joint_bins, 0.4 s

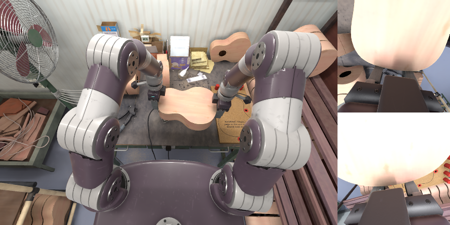R joints 6 23 22 107 -1 26 -88, 420 -229 1004, 2 -1 -100, 99 -13 2, 50. L joints -16 32 20 91 0 38 -82, 462 72 1006, -2 0 -100, -99 13 2, 51. Torso joints 796. Base. Camera 11 1 1657, 52 1 -86, 2 -100 0

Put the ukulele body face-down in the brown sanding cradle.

115 104 140 161 128 106 200 135 132 153 115 94 128 150 65 135 128 128 128 128
